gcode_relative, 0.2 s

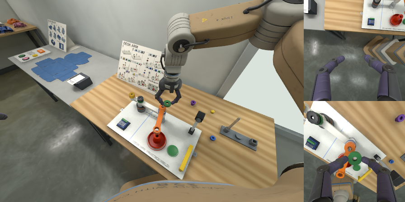R 418 -165 1021, 0 0 -100, -17 -99 0, 32, tips 0 -23 145, 0 25 146. L 357 358 1189, 23 -19 -95, -64 -77 0, 50, tips 0 34 146, 0 -33 147. Base. Head -13 49. Camera 94 -15 1429, 64 -15 -75, -22 -98 0

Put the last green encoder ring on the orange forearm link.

T1 G91 G1 X3.2 Y2.5 Z-0.6 A0.0 B0.0 C0.0 S17.3
T2 G91 G1 X0.0 Y0.0 Z0.0 A0.0 B0.0 C0.0 S49.9
